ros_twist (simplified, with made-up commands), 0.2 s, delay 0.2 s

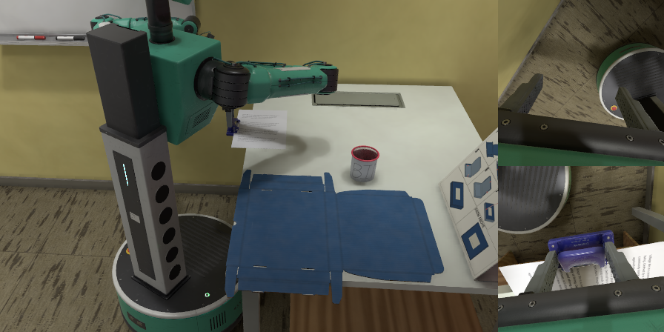R 364 -8 40, 0 1 -100, 86 51 1, 64. L 480 270 129, -1 0 -100, -50 -87 0, 100. Base. Camera -950 -1055 1030, 65 48 -59, 58 -82 -2

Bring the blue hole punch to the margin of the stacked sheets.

right_twist: {linear: {x: 0.022, y: -0.039, z: -0.001}, angular: {x: 0.00, y: 0.00, z: 0.00}}
right_gripper: {position: 0.040}
left_twist: {linear: {x: 0.000, y: 0.000, z: 0.000}, angular: {x: 0.00, y: 0.00, z: 0.00}}
left_gripper: {position: 0.100}
cmd_vel: {linear: {x: 0.000, y: 0.000}, angular: {z: 0.00}}
